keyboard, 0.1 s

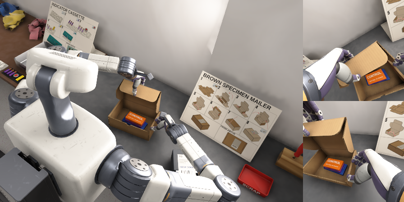R 85 1047 817, -65 71 27, 45 7 89, 44, tips 16 17 125, 21 76 125, 4 76 125, -12 77 122, -28 79 109. L -11 924 935, -4 100 -9, -39 -9 -91, 53, tips 15 -14 125, 21 -82 125, 4 -83 125, -12 -83 121, -27 -82 109. Base. Camera 1134, 5 73 68, 100 -6 0

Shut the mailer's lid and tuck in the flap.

R> x1 index 0 1 1 L> a3 f3 s8 i3 l2 x15
